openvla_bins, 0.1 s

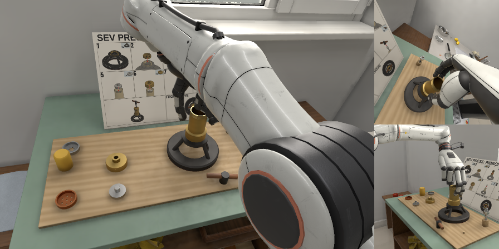R 30 -26 654, -9 76 65, 99 5 9, 59, tips 20 26 176, 33 107 178, 9 106 178, -14 59 83, -31 57 75. Camera 559, 10 -75 -65

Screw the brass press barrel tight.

128 128 128 128 127 127 111 128 128 128 128 128 128 128 127 128 128 128 130 129 128 130
